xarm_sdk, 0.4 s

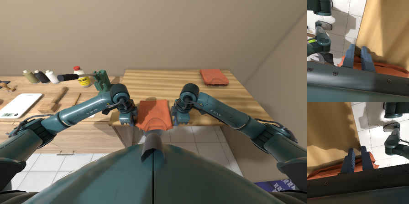R 384 -120 803, 0 8 -100, -100 0 0, 16. L 383 112 803, 0 -6 -100, 100 1 0, 16. Base. Head 0 49. Camera 107 0 1277, 66 0 -75, 0 -100 0
right.set_servo_cartesian([384.0, -120.0, 802.7, -179.8, 4.4, -90.1])
right.set_gripper_position(122)
left.set_servo_cartesian([383.0, 111.5, 802.6, 179.8, 3.4, 90.3])
left.set_gripper_position(123)
base.move(0.0, 0.0, 0.0)
head.move(-0.1, 48.7)

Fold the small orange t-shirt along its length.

right.set_servo_cartesian([384.1, -109.7, 801.6, -179.8, 4.5, -90.1])
right.set_gripper_position(123)
left.set_servo_cartesian([382.8, 101.9, 802.7, 179.8, 3.4, 90.3])
base.move(0.2, 0.0, 0.0)
